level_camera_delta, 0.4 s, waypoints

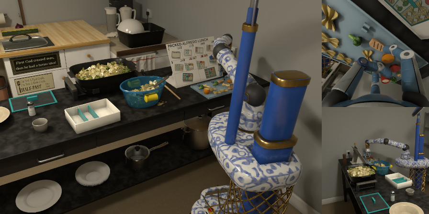R 440 794 1846, 0 100 -1, 82 1 57, 40, tips 0 28 102, 24 14 146, -24 14 147. Base. Camera 1690, 1 50 87, 100 -2 0

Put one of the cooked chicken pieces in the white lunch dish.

R495539504500503499501t500500500i500500501m500500500 B500500500
